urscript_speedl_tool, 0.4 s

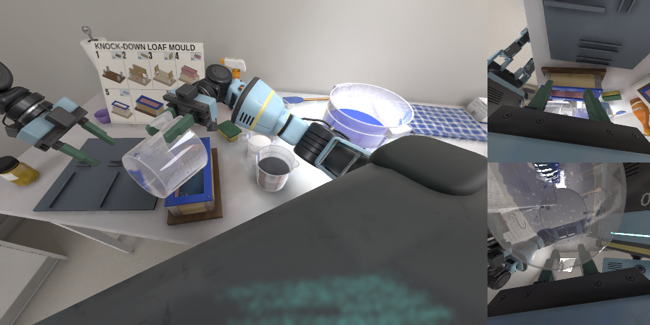R -163 235 262, -45 1 -89, 89 0 -45, 35. L -356 326 294, 53 85 -5, 11 -1 99, 59. Base. Head -26 52. Camera 503, 0 78 62, 100 0 0

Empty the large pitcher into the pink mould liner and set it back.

speedl(in_tool([0.026, -0.004, 0.112, -0.01, 0.70, 0.02]), a=5) # right
rq_move(196) # right
speedl(in_tool([0.000, 0.000, 0.000, 0.00, 0.00, 0.00]), a=5) # left
rq_move(118) # left
set_base([0.000, 0.000, 0.000])
set_head([0.00, 0.00])
